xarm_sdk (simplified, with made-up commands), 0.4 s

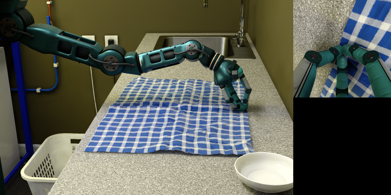R 597 -538 930, 24 -39 -89, -46 76 -46, 0, tips 0 -6 153, 6 4 153, -11 6 153. Camera -425 -1362 1432, 57 75 -34, 79 -62 -3
arm.set_servo_cartesian([596.5, -538.1, 929.7, -152.7, 0.1, -148.9])
arm.set_gripper_position(3)
arm.move_thumb(0.0, -5.6, 153.1)
arm.move_index(6.4, 3.7, 153.5)
arm.move_middle(-10.9, 6.3, 152.8)

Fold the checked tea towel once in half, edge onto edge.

arm.set_servo_cartesian([574.2, -514.8, 964.9, -156.0, 0.5, -149.0])
arm.set_gripper_position(0)
arm.move_thumb(0.0, 7.7, 145.6)
arm.move_index(-9.8, -5.4, 142.3)
arm.move_middle(5.4, -3.3, 143.2)
